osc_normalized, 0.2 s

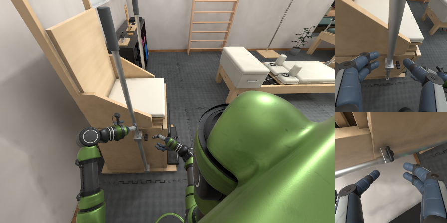R 477 -364 715, 88 27 -39, -40 -1 -92, 50, tips 0 -34 145, 12 33 147, -12 33 146. L 566 -254 911, 49 -64 -59, -80 -61 0, 50, tips 0 34 145, 12 -33 147, -12 -33 146. Camera 88 -61 1484, 48 -51 -71, -73 -69 0

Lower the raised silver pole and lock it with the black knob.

done
